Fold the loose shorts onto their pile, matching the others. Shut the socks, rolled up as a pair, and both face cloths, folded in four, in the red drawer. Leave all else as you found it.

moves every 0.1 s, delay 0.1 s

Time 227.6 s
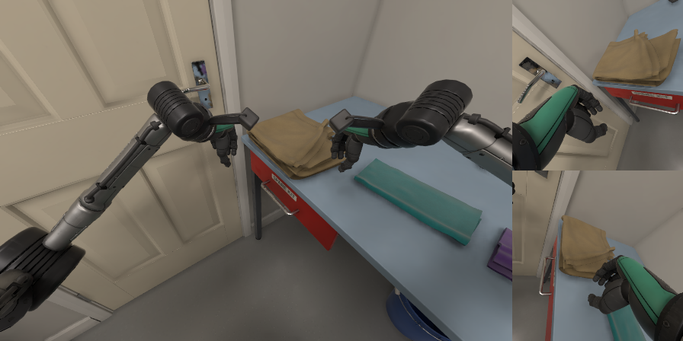C543 R546574340494599512497488599026t515527624i521567625m504567625r488567621l472569609e611558256 L480574348505599511484512402026t515473624i521433626m504433625r488433622l472431609e412575281 E508530

E478552
E482544
hold
hold
hold
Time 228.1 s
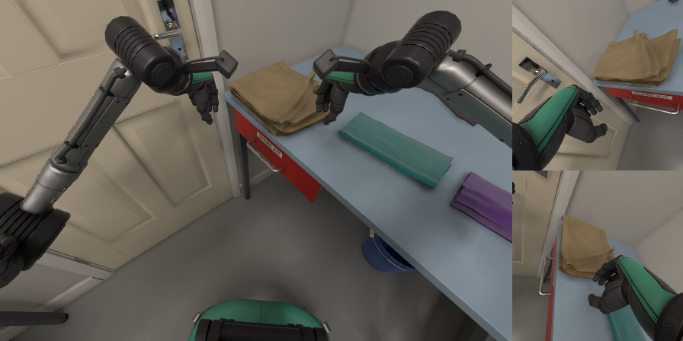C554 R537570346493599511489488599026t515527624i521567625m504567625r488567621l472569609e608554267 L470570349504599512492512401026t515473624i521433626m504433625r488433622l472431609e408571276 E503542

hold
hold
hold
R513498500500496499500t500498500i500502500m500502500r500503500l500502500 L500509499505504499500t500501500i500498499m500499500r500498500l500498500
R525497501499493498500t500492500i500508500m500508500r500508500l500508500 L500517498511509497500t500507500i500493499m500493500r500493500l500493500
R533496501499491498500t500487500i500513500m500513500r500513500l500512500 L500523496514511497500t500510500i500490500m500490500r500490500l500490500
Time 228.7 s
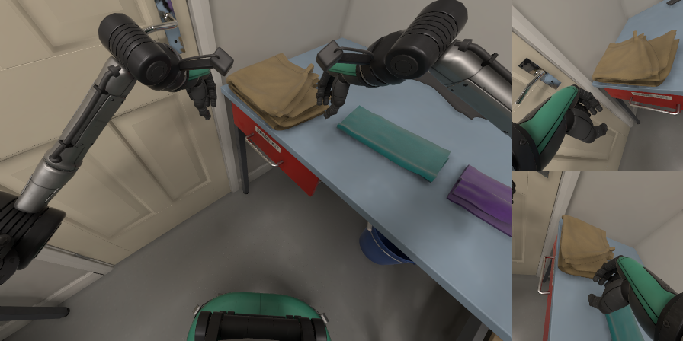C555 R541569346494599511484489598030t515524624i521570625m504570625r488570621l472572609e611552265 L470573349507598518487518403029t515475624i521431625m504431625r488430622l472428609e404573271 E503542

R532496501499491499500t500487500i500512500m500512500r500512500l501510500 L500522495515511496500m500492500
R531496501499491498500 L500523496514511496500
R530497501499491498500l500504500 L500523496514511496500
R530497500499491498500 L501524496514511497500
R530498499499491498500 L501524496514511497500
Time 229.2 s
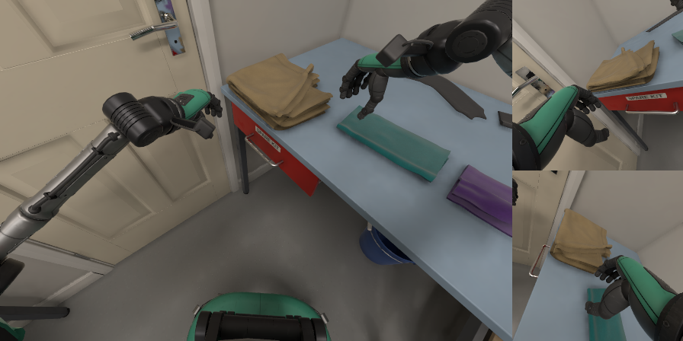C554 R557568347495600508468491594055t515512624i521581625m504581625r488582621l473584609e618548256 L471585348517590539471542414045t515483624i521423626m504423625r488422622l472420609e394576253 E503542

R528498499499491498500 L501524496514511496500
R527499499499491498500 L501524496514511496500
R527499499499492499500 L502524497513512494500
R527499498499492499500 L504524498511512492500
R526500497499493499500 L506524499510512491500
